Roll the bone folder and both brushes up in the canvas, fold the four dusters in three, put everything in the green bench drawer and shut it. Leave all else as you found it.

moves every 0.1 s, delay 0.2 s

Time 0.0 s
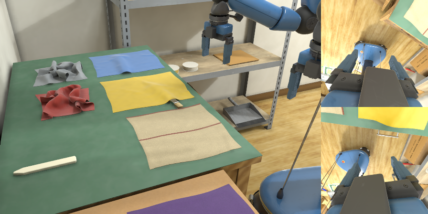C530 R550601510500600500440500580094e626566510 L592595412500600500440500580094e668560420

hold
B501497499
B504491496
B508482492
B512472487
B516463483
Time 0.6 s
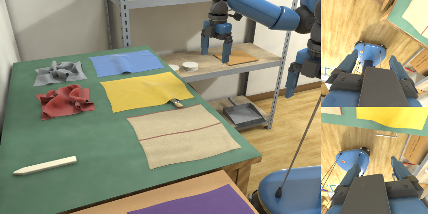C530 R549600512499600500441499581094e625566511 L590594413500600500441500581094e666560421

B519456480
B522450478
B523446475
B524442473
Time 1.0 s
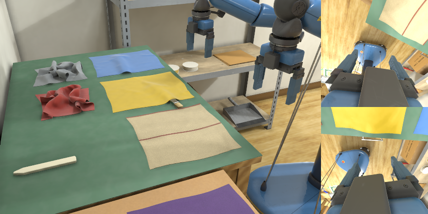C530 R534601529500600500445500584094e613566522 L570595428500600500445500584094e649560430

B525439472
B526438472
B526439472
B525440472
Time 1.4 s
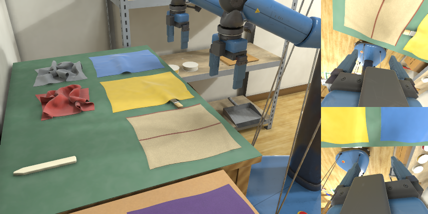C530 R515601556500600500452500588094e593566542 L542595453500600500452500588094e622560447

B524442474
B522447476
B520453478
L502499499 B517460481
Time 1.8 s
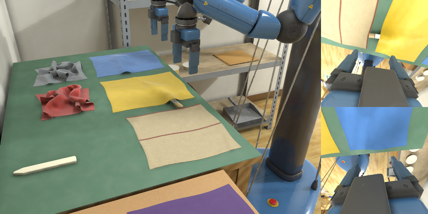C530 R499601582500600500459500591094e574566565 L518595477500600500459500591094e595560468

B514468485
B511476489
B507485493
B503493497
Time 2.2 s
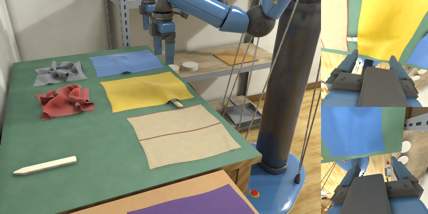C530 R488602603500600500464500593094e562566581 L502595497500600500464500593094e577560483

hold
hold
hold
hold
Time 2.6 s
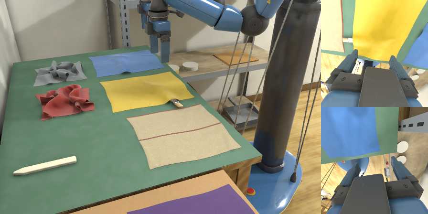C530 R486601608500600500465500594094e559566585 L498595501500600500466500594094e573560487

hold
R500497493499500502496 L492497486499500502496 B500500500
R501493484498500504493 L485494470498500505493
R502491479498500505500 L483493463498500507500
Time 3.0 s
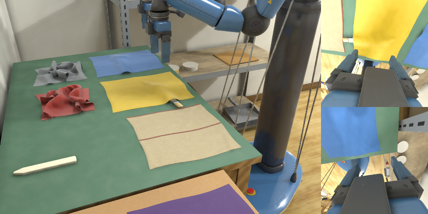C530 R486601607500600500466500594094e560566585 L498595500500600500466500594094e573560487

R503491479498500505500 L483493463498500507496
R502491481498500505496 L483493464497500506500
R501492482498500505492 L482493465497500506496
R500492482498500505500 L482493466497500507500
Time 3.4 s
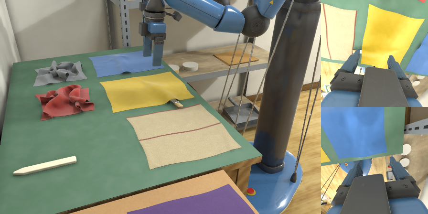C530 R487597598492600497466500594083e564567583 L490592484490599497466499594083e572560483

R501492481498500505497 L482493465497500507496
R502492480498500505500 L483493465497500506500
R502491481498500505496 L483492465497500506497
R502491481498500505500 L483492464497500506500
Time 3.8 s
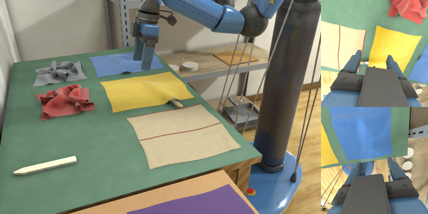C530 R487594590484599495466500594076e569567582 L482589469481598493466500594075e569559479

R501492481497500505496 L482493465498500507496
R501492481497500505500 L482493465498500507500
R501492481498500505497 L483493465497500506496
R501491481498500505500 L483492465497500506500
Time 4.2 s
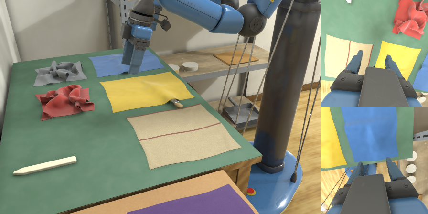C530 R488591583478597492466500594068e573567582 L475586456473596490466500594068e565557474

R502492482498500505496 L483492465497500507497
R501492482498500505500 L483492465497500507500
R501491481498500505496 L483492465498500506496
R502491481498500505500 L483492465498500506500
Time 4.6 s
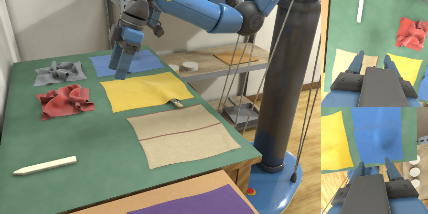C530 R488587574470595489466500594061e577567582 L466582438462592486466500594061e562554468

R502491481498499505497 L483493465497500506496
R501491481497499505500 L483492465497500507500
R501491481497500505496 L483491465497500507497
R501492481498500505500 L483492465497499506500
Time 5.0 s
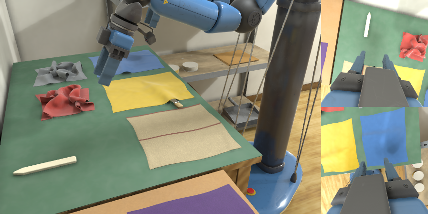C530 R489583565462592487465500594054e580566583 L458579423454587483466500594053e557550462

R502492483498500504500 L484493468498500506500
R501495489 L490495480499500504500
R500498496500500501500
hold
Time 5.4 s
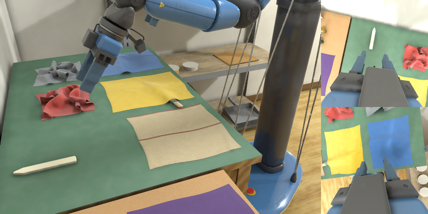C530 R489579557457589484466500594050e582566585 L451576409447582481466500594050e553544455

hold
hold
hold
B502500500
